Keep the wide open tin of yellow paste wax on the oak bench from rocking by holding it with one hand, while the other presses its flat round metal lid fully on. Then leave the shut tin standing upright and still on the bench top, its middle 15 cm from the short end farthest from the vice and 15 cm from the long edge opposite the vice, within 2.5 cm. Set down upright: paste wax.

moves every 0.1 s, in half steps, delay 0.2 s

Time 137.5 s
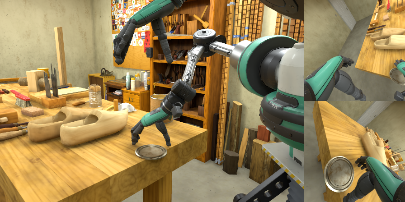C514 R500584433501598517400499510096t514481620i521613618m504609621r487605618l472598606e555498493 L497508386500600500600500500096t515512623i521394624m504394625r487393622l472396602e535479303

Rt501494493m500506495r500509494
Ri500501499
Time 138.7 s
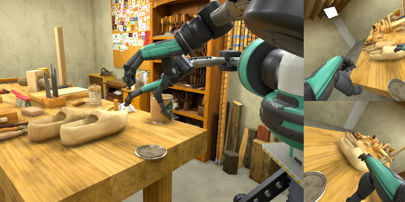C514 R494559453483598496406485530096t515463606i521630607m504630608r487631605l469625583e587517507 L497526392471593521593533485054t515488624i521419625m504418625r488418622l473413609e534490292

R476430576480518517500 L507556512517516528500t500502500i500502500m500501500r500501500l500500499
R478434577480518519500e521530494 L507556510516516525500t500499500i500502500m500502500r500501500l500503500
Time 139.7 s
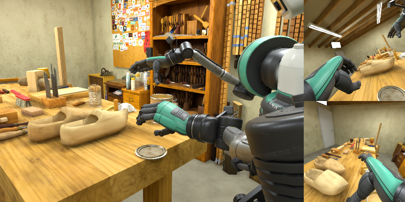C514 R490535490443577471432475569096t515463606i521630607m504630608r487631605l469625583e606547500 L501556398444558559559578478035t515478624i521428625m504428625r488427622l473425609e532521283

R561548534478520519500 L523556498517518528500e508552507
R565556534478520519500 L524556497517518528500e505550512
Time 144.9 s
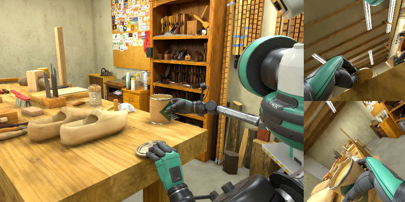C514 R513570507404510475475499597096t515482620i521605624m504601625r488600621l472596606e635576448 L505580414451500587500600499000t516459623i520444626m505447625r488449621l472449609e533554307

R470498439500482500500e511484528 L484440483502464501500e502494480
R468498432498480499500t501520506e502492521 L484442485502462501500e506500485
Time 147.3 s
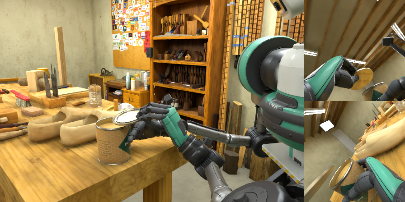C514 R472570418434510425425500566096t515484621i521605624m504602625r487601621l472596606e603589448 L495549403408500539500600500000t517459623i521445626m505447625r488449621l472449609e534553301

Rt500516504i500492500m500497500r500498500l500499501
Rt498505502i500497499m500499500
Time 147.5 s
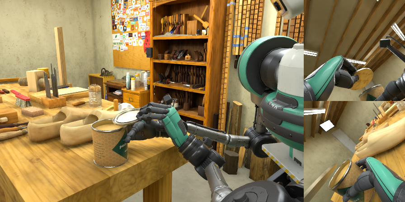C514 R471569416434510425425500566093t516492623i521599626m504600625r488599622l472596606e602589447 L495549403408500540500600500000t516459623i521445626m505447625r488449621l472449609e534553301

Rt498501500
Rt498502500i500495500m500499500r500499500l501498501
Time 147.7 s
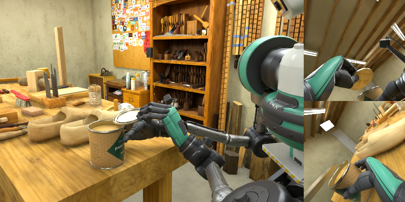C514 R471569416434510425425500566087t516496625i521597627m504598626r488598622l472597606e602589447 L495549403408500540500600500000t516459623i521445626m505447625r488449621l472449609e534553301

Rt499503501i500494501m500498500l501497501
Rt500504501r500499500
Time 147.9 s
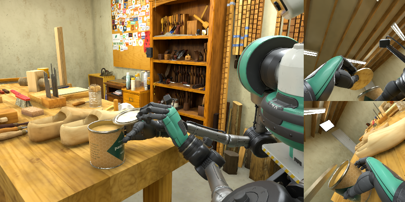C514 R471569416434510425425500566087t515495625i521597625m504598626r488597621l472596607e602589447 L495549403408500540500600500000t516459623i521445626m505447625r488449621l472449609e534553301

R501502498t500505501m500498500r500499500l500498501 L502498501
R501502498
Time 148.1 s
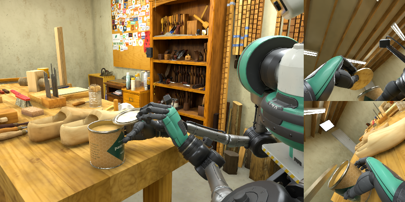C514 R471569416434510425425500566086t515495625i521596625m504597626r488597621l473593608e602589447 L495549403408500540500600500000t516459623i521445626m505447625r488449621l472449609e534553301

Rt499504501r500499500
Ri500494501r500498500 L500498500
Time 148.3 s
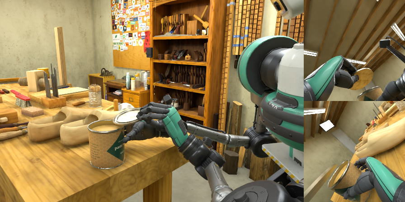C514 R471570416434510425425500566086t515496625i521596626m504597626r488596621l473593608e602589447 L495549404408500540500600500000t516459623i521445626m505447625r488449621l472449609e534553301

hold
Rt499502500i500497500r500499500 Lt500468482i498526486m500510495
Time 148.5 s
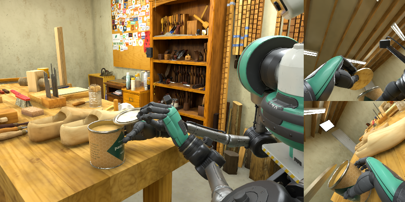C514 R471570416434510425425500566086t515496625i521596626m504597626r488596621l472592608e602589447 L495549404408500540500600500000t516459623i521445626m505447625r488449621l472449609e534553301

R501500498t500500499i499500500m500501500r500501500
Rt500499500i500501500r500503500l500501500
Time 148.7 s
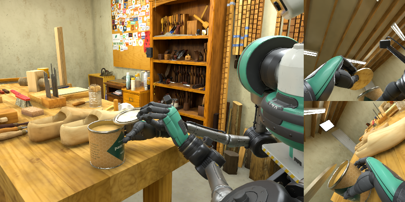C514 R471570416434510425425500566085t515496625i522596626m504596626r488595621l472592608e602589447 L495548404408500540500600500000t516459623i521445626m505447625r488449621l472449609e534553301

Rt500498500i500502500m500502500r500504500l500502499
Rt500498500i500502500m500503500r500504500l500503499 L500500500
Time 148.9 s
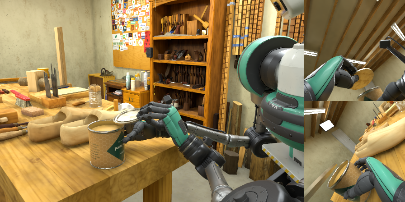C514 R471570416434510425425500566086t515496625i522597625m504597626r488595621l472592608e602589447 L495548404408500540500600500000t516459623i521445626m505447625r488449621l472449609e534553301

Rt500498499i500503500m500503500r500503500l500504498
Rt500491496i500510497m500511498r500511498l500507497
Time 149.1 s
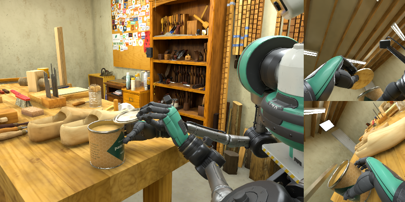C514 R471570416434510425425500566090t515494625i522598625m504598626r488598621l473592608e602589447 L495548404408500540500600500000t516459623i522445626m505447625r488448621l472449609e534553301

Rt500485493i500514494m500515495r500516495l499518490
Rt500488495r500513496
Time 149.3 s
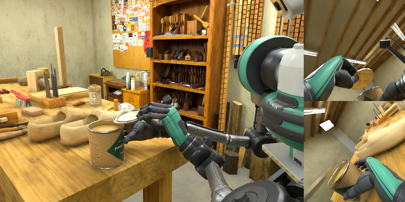C514 R471570416434510425425500566092t515493625i522601625m504600626r488600621l473594607e602589447 L495549404408500540500600500000t516459623i522445626m505447625r488448621l472449609e534553301

hold
Rl500504497
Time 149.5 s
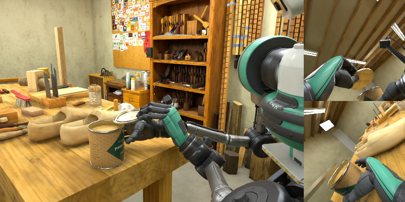C514 R471570416434510425425500566096t516483620i522610622m504611623r488611618l472604602e602589447 L495549404408500540500600500000t516459623i522445626m505447625r488448621l472449609e534553301

Rl500502498 Lt499468483
R497500497
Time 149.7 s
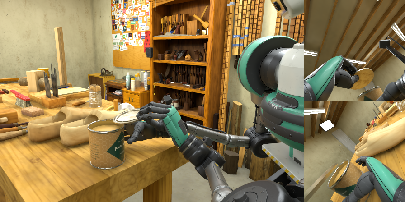C514 R471570416434510425425500566096t515480619i522614619m504615621r487615617l472610598e602589447 L495549404408500540500600500000t516459623i522445626m505447625r488448621l472449609e534553301

R494498492l499503498
R491498487e487502500
R489500486e484500504
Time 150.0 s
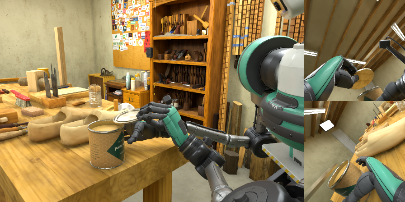C514 R471570416434510425425500566096t515480619i522614619m504615621r487615617l473609599e602589447 L495549404408500540500600500000t516459623i522445626m505447625r488448621l472449609e534553301

R489500488l500501499e485500502
R489498486e485500500
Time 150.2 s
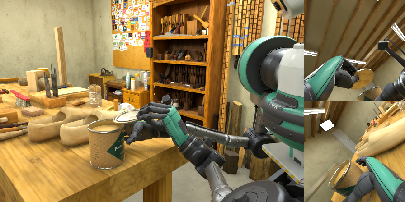C514 R470570415434510425425500566096t515480619i522614619m504615621r487615617l472611597e600589447 L495549404408500540500600500000t516460623i522446626m505447625r488448622l472449609e534553301

R493500490e488500499
Re494500498
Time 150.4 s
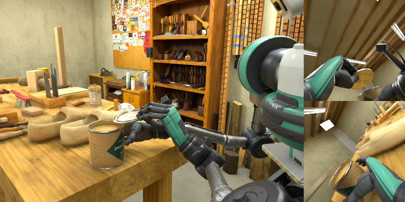C514 R469570414434510425425500566096t515480619i522614619m504615621r487615617l471612597e599589447 L495549404408500540500600500000t516460623i522446626m505447625r488448622l472449609e534553301

hold
R500498500t500504502i500498501m500497502r500497502l500497502
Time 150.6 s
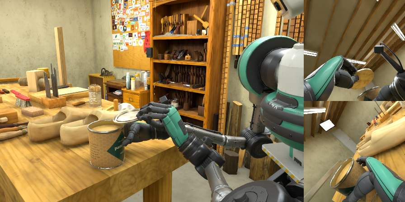C514 R468570412434510425425500566096t516480619i522614619m504615621r487615617l472612597e598589447 L495549404408500540500600500000t516460623i522446626m505447625r488448622l472449609e534553301

Rt499510505i499493505m500491505r500491504l500492506
Rt499513505i499490505m500488504r500487504l500490507
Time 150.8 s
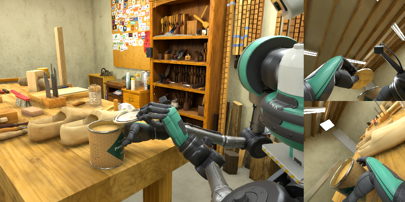C514 R468570412434510425425500566096t516480619i522614619m504615621r487615617l472612597e598590447 L495549404408500540500600500000t516460623i522446626m505447625r488448622l472449609e534553301

Rt500512504i500489505m500487503r500488502l500490506
Rt500505501i500489503m500489501r500493501l501491505
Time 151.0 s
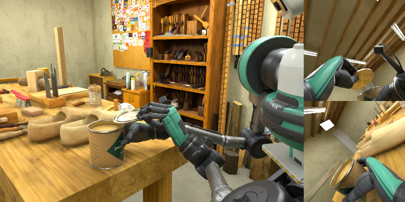C514 R468570412434510425425500566096t515483621i521612621m504612623r488611619l472609599e597590447 L495549404408500540500600500000t516460623i522446626m505447625r488448622l472449609e534553301

Rt500501500i500501499m500499500r500498501l500498501
Rt500507502i500501500r500498501
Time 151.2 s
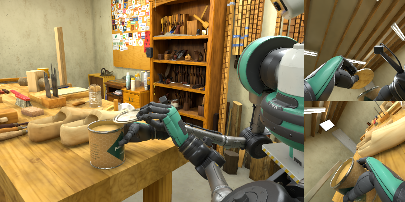C514 R468570412434510425425500566096t515489623i521605624m504604625r487604621l472601604e597590447 L495549404408500540500600500000t516460623i522446626m505447625r488448622l472449609e534553301

Rt500514503i499500500m500500501
Ri500495502m500498501r500499500
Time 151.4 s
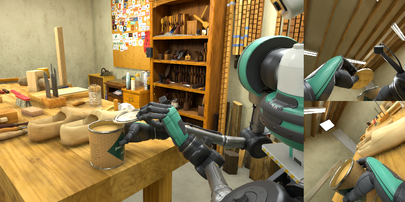C514 R468570412434510425425500566096t515487622i521604624m504603625r487603621l472599605e597590447 L495549404408500540500600500000t516460623i522446626m505447625r488448622l472449609e534553301

Rt500517504i500491503m500492500r500498501l500501500
Rt500515504i500491503m500491500r500497501l500499501
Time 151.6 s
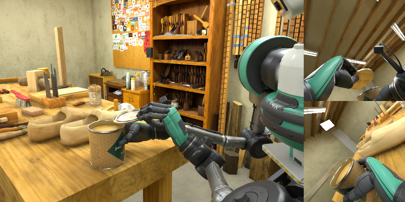C514 R468570412434510425425499566096t515489623i521606624m504604625r487604621l472598606e598590447 L495549404408500540500600500000t516460623i522446626m505447625r488448622l472449609e534553301

hold
Rm500493501r500498500
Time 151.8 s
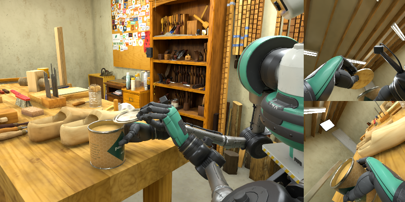C514 R468570412434510425425499566096t515489623i521606624m504604625r487604621l472599605e598590447 L495549404408500540500600500000t516460623i522446626m505447625r488448622l472449609e534553301

Ri500493502m500494500r500499500 L496500499499500502500
L480508498497500510500
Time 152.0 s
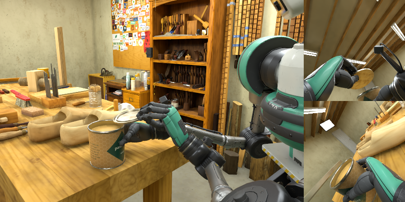C514 R468570412434510425425499566096t515487623i521605624m504603625r487603622l472596606e598589447 L495549404408500540500600500000t516460623i522446626m505447625r488448622l472449609e534553301

L464518496494500519500
L459522497491500522500
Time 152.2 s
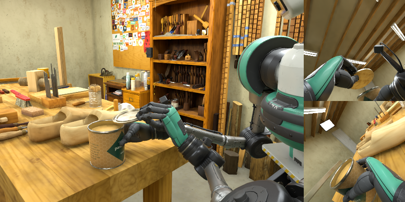C514 R468570412434510425425499566096t515488623i521605624m504603625r487604621l473596607e598589447 L494549404408499539498600499000t516460623i522446626m505447625r488448622l472449609e534553301

L461522499492500521500
L471522500494500513500
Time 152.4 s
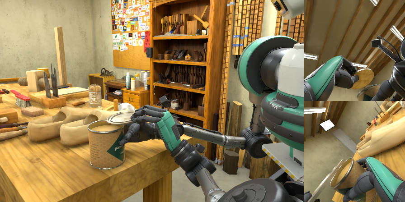C514 R468570412434510425425499566096t515488623i521605624m504604625r487604621l473596607e597589447 L490551403408492539490599497000t516460623i522446626m505447625r488448622l472449609e533553302

L484524499498500506500
L494524500499500502500
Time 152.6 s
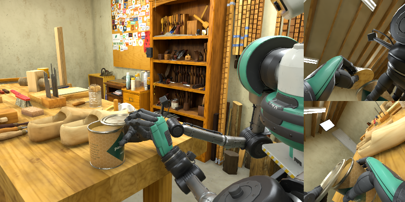C514 R468570412434510425425499566096t515488623i521605624m504604625r487604621l473596607e598589447 L486553403409487540483598494000t516460623i522446626m505447625r488448622l472449609e533552303

L498518501t498475488i498520490m500508496e498502508
L500508500t499491497i499507498m500503499r500501499
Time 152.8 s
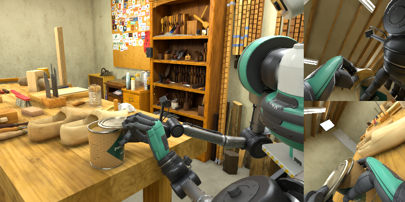C514 R468570412434510425425499566096t515488623i521605624m504604625r487604621l473596607e598589447 L484556403409485540482598494000t516460623i522446626m505447625r488448622l472449609e533553304

Lt500501500i501500500m500499500r500499500l500499500
Lt500501500i501499500m500499500r500498500l500498500
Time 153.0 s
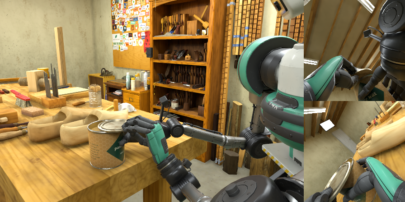C514 R468570412434510425425499566096t515488623i521605624m504604625r487604621l473596607e597590447 L484558403410485540481598494000t515460623i520445626m505447625r488448621l472449609e533553305

Lt500502500i501498500m500498500r500498500l500497500
L500500500m500498500r500497500l500497500
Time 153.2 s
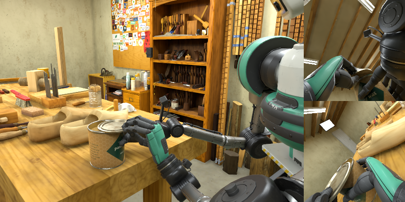C514 R468570412434510425425499566096t515488623i521605624m504604625r487604621l473596607e597590447 L484558403409486540482598494002t516461624i522444626m505446626r488447622l472449609e533553305

Lt500505500i500495500m500494500r500493500l500494500
Lt499511500i500491499m500489500r500491500l500488500
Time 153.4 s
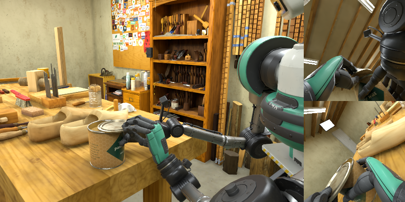C514 R468570412434510425425499566096t515488623i521605624m504604625r487604621l473596607e597590447 L484557403409486540482598494004t516463624i522443626m505445626r488446621l472447609e533553305

Lt499510500i499492499r500491500l500490500
Lt499506501r500493500l500492500
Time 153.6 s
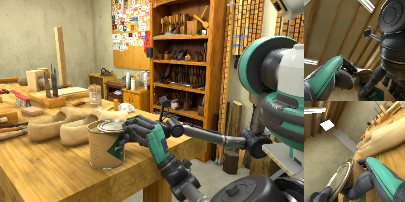C514 R468570412434510425425499566096t515488623i521605624m504604625r487604621l473596607e597590447 L484558403409486540482598494009t516465624i522441626m505441626r488442621l472444609e533553305

Ll500494500
hold
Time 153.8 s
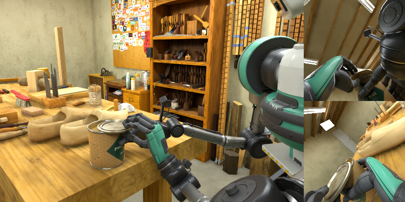C514 R468570412434510425425499566096t515488623i521605624m504604625r487604621l472596607e597590447 L484558403409486540482598494023t515472624i521435625m505434626r488436621l472436609e533553305

L502498499499500498500m499500500
L519494491496498484500
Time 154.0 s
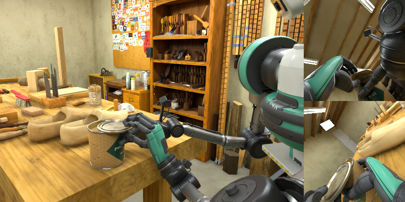C514 R468570412434510425425499566096t515488623i521605624m504604625r487604621l472596607e597590447 L484558403409486540482598494024t515473625i521434625m505433626r488434621l472433609e533553305

L534488483494494471500t500497499i500502500m499503499r500502500l500503500
L534484483491494466500t501495499i500501500m500502499
